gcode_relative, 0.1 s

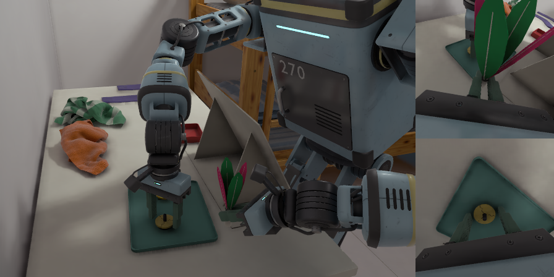R 536 25 28, 1 0 -100, 50 -87 1, 56. L 442 143 85, 28 -80 -53, -94 -34 1, 13. Base. Camera 807 608 549, -49 -75 -44, -85 53 4

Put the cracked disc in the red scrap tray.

T2 G91 G1 X0.0 Y0.0 Z0.0 A0.0 B0.0 C0.0 S0.1
